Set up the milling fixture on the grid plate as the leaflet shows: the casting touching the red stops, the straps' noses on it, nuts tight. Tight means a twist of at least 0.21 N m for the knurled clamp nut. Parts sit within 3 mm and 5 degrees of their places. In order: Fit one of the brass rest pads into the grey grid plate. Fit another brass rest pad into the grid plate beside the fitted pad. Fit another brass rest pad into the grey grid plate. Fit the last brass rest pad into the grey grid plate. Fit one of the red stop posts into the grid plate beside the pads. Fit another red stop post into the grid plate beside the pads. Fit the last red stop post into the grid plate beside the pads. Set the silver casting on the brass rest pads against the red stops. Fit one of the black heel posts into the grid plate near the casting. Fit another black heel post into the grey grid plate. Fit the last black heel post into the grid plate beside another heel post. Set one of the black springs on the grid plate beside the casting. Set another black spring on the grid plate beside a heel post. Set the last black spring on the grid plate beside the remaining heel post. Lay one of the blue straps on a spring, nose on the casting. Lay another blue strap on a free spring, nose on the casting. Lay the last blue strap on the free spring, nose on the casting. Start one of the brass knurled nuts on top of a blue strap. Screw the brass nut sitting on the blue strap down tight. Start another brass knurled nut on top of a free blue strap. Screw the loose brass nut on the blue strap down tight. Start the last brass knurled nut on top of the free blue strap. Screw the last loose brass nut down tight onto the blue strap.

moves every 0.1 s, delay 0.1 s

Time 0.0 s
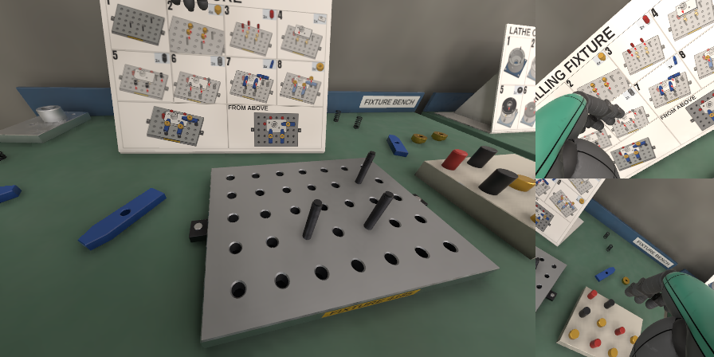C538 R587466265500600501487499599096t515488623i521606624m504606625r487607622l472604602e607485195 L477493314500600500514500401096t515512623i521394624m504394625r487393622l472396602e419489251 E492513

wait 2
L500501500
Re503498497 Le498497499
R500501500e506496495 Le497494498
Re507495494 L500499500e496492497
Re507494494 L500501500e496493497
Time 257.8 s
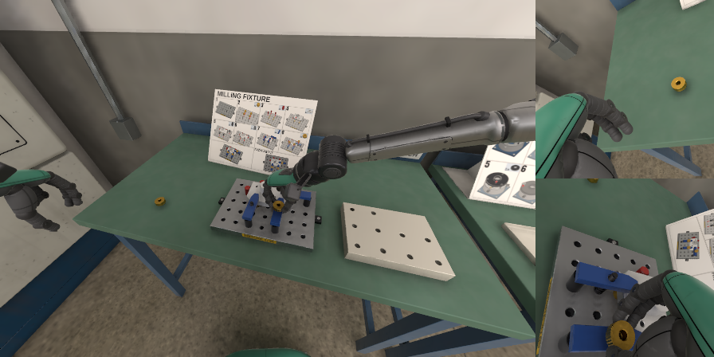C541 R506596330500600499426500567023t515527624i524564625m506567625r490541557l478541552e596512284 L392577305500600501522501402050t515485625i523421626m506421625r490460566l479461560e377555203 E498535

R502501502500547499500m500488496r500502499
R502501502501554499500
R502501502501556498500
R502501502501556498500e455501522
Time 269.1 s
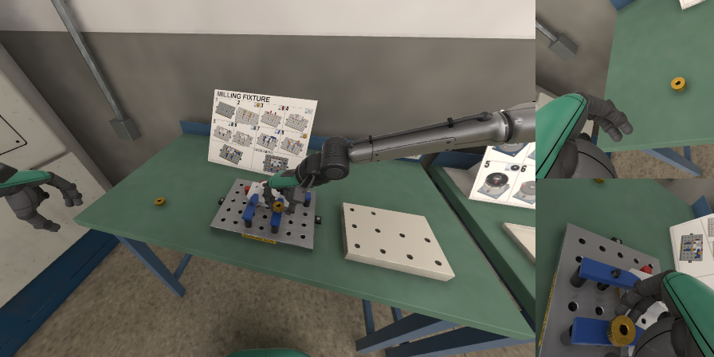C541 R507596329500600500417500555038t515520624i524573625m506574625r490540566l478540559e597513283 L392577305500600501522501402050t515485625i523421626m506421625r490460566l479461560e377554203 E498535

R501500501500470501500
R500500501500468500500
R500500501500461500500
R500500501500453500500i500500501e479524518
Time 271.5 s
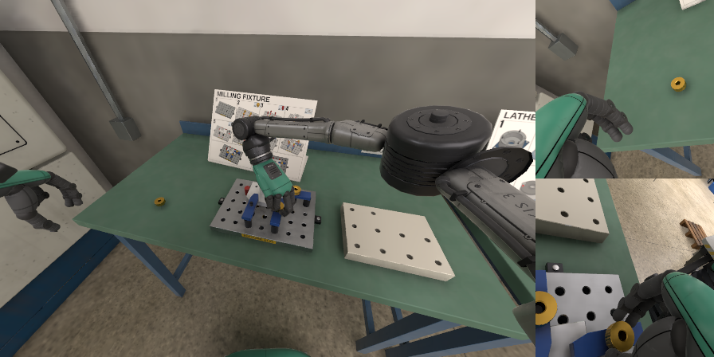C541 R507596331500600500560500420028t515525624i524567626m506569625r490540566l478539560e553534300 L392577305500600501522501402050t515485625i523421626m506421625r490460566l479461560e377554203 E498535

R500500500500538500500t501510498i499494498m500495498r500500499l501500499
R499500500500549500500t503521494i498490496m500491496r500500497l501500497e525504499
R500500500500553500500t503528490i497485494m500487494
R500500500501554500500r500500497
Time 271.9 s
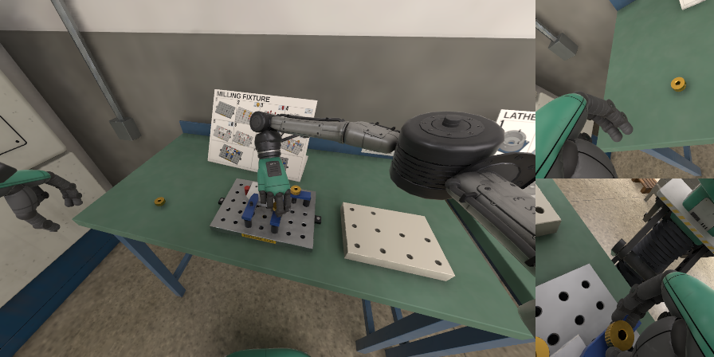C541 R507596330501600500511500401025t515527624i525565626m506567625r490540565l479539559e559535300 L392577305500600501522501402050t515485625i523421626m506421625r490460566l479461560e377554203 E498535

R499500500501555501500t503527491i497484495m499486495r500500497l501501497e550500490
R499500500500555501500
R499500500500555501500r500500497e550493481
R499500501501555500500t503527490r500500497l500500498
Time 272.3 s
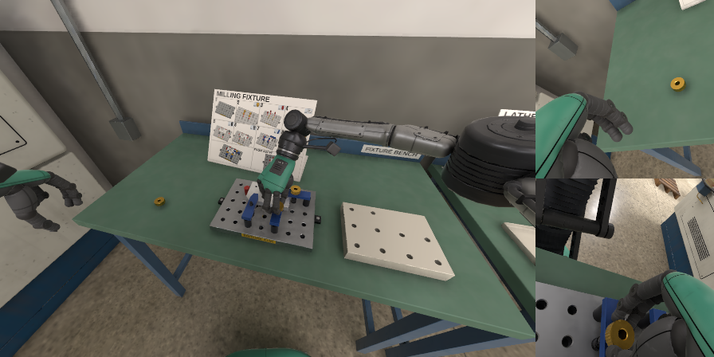C541 R507596330501600500434500424023t515527624i525564625m506567625r490540561l479540555e579535297 L392577305500600501522501402050t515485625i523421626m506421625r490460566l479461560e376554203 E498535

R500500501501555500500e541486477
R500500501501554500500t502527490r500501498l500500498
R500500502501546500500e517469484
R500501502501538500500
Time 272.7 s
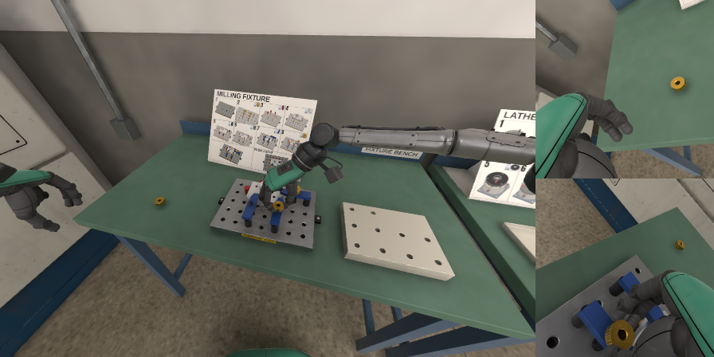C541 R506596330501600499400501505023t516527624i525564626m505566625r491540558l479540553e597525286 L392577305500600501522501402050t515485625i523421626m506421625r490460566l479461560e377554203 E498535

R500501502501534500500r499501499l500501499e495463493
R501501502500531500500
R501501502500529500500e488471497
R501501501500528499500t501528490r500501499l500501499e495492500
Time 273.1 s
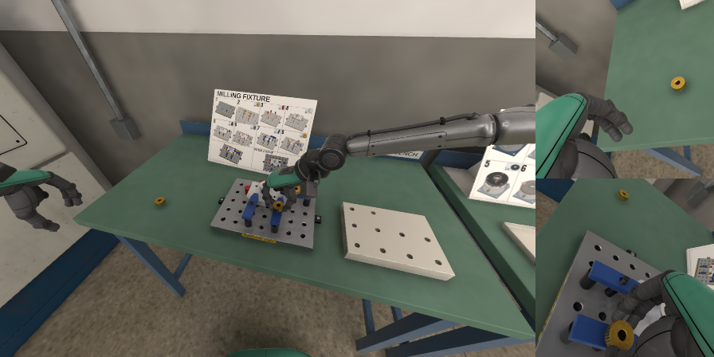C541 R506596330500600499414500552023t516527624i525564626m505566625r490541557l479541552e595511284 L392577305500600501522501402050t515485625i523421626m506421625r490460566l479461560e377554203 E498535

R501501501500528499500e501509503
R501501501500536499500e503521507
R501501502500547499500
R502501502501554499500
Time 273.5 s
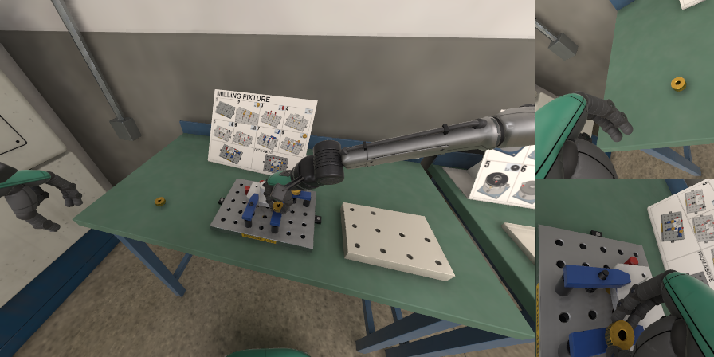C541 R506597330499600499449501586023t515527624i525564626m505566625r490542556l478542551e594517287 L392577305500600501522501402050t515485625i523421626m506421625r490460566l479461560e377554203 E498535

R502500502501556499500
R501500502500556499500e455500521
R502500501500555499500
R502500501500555498500e452505516
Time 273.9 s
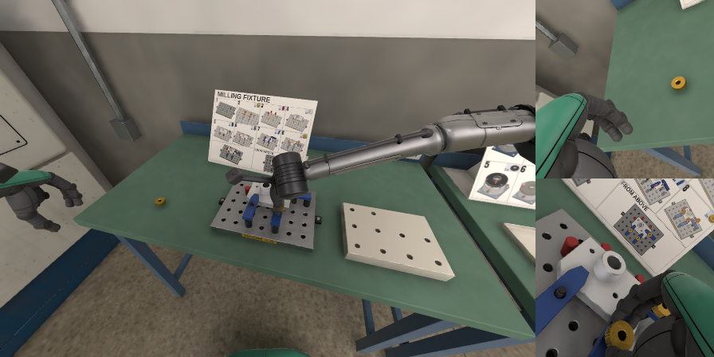C541 R506596331498600500519500598023t515527624i525564625m505566625r490542556l478542551e581517293 L392577305500600501522501402050t515485625i523421626m506421625r490460566l479461560e377554203 E498535

R501500501500555498500e454505512
R501500500500555499500
R501500500500555499500e466516507
R501500500499548499500
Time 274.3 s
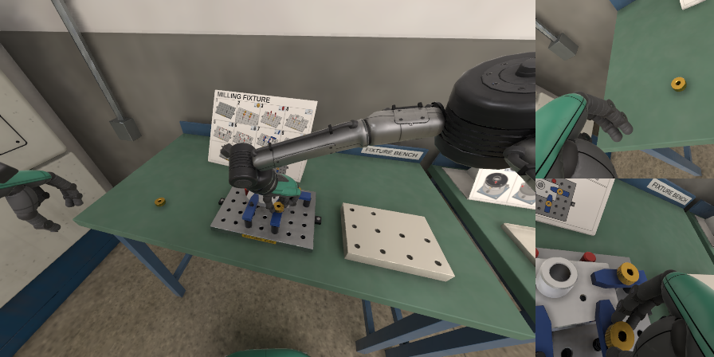C541 R506597331499600501590500544023t514527624i525563625m505566625r490542556l478542551e559523299 L392577305500600501522501402050t515485625i523421626m506421625r490460566l479461560e377554203 E498535

R500500499499538500500e479506502
R500499499500523500500e487495499
R500499499500509500500
Rt503524492i497488496m501490496r500501499
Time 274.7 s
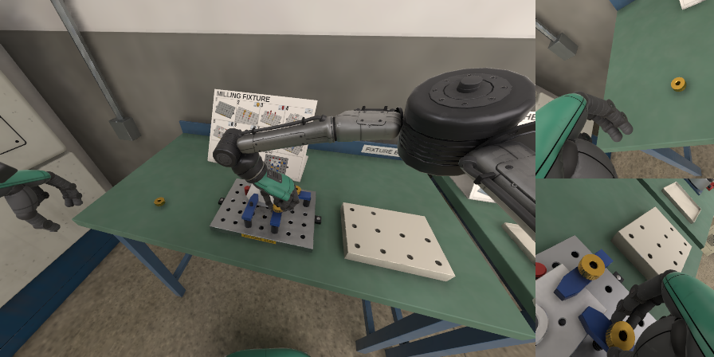C541 R506597331500600501600500498023t513527624i525563625m505566625r490542556l478542551e553523299 L392577305500600501522501402050t515485625i523421626m506421625r490460566l479461560e377554202 E498535

Rt503520494i497490497m501491497
Rt502518495i498490497m501492497
R500499499500499500500t501508498i499495499m500496499
R500500499500497500500t499500500i501500500m499500500r500499501
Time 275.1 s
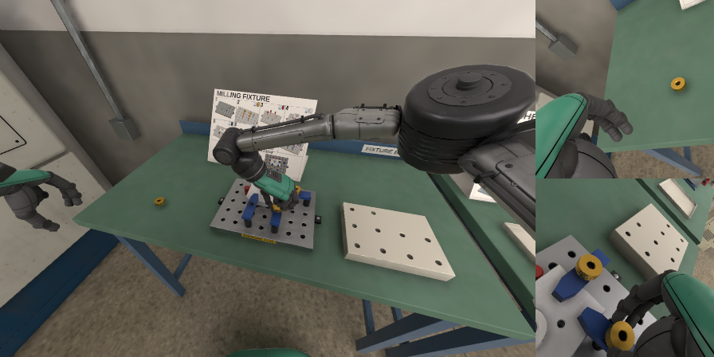C541 R506597331500600501600500498024t514526624i525564626m506567625r490543556l478542551e553523299 L392577305500600501522501402050t515485625i523421626m506421625r490460566l479461560e377554202 E498535

R500500499500493500500t500499500i500501500m499501500
R500500499500487500500t499499500i500501500m499501500
R500500499500475500500t500498500i500502500m500502500
R500499499499463500500t499497500i500503500m500504500e517485496
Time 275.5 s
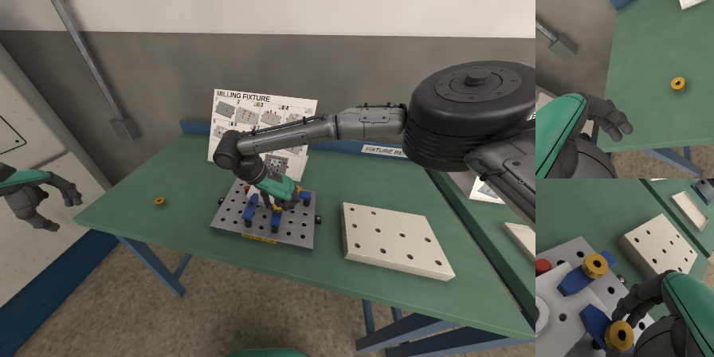C541 R506597330500600501599500513028t514524624i525566626m505568626r490542556l478542551e554522299 L392577305500600501522501402050t515485625i523421626m506421625r490460566l479461560e377554203 E498535

R501500499499453500500t500494500i499509499m501507500r500499502l500499503
R501500499500447501500t501496500i499507499m501505500r500499506e532483492
R502500498500444501500t501498500i499504500m501502500l501498506
R502499498500444501500l500499504e544489486
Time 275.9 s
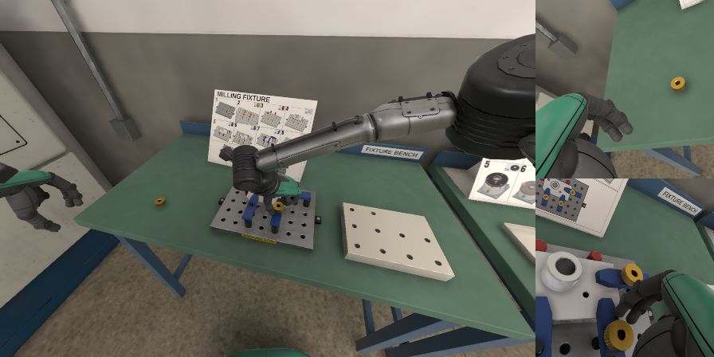C541 R506597330500600500565500576040t514519624i524574625m506574626r490541560l478540553e565516297 L392577305500600501522501402050t515485625i523421626m506421625r490460566l479461560e377554203 E498535

R502500499499444501500r500500502l500500503
R501500499499443501500r500500502l500500502e548498480
R501499499500445501500
R502499499500447501500r500500502e537500479
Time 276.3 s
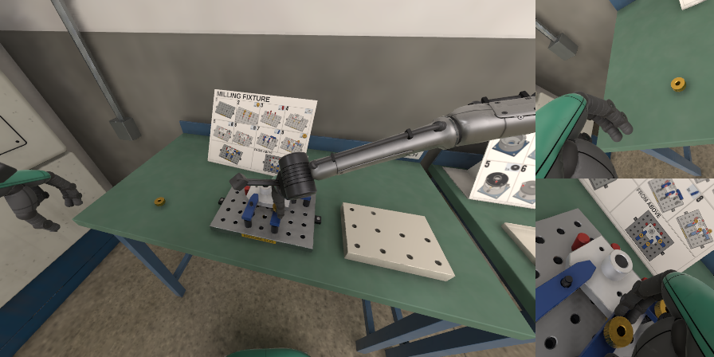C541 R507597330501600500476501597039t514520624i524573626m507574626r490541564l478540558e589513288 L392577305500600501522501402050t515485625i523421626m506421625r490460566l479461560e377554203 E498535

R502500500499453501500r500500502l500500501e523493483
R501499502499463502500e510490489
R501499502500470502500i500499499
R501499502500472501500l501500501e507507498
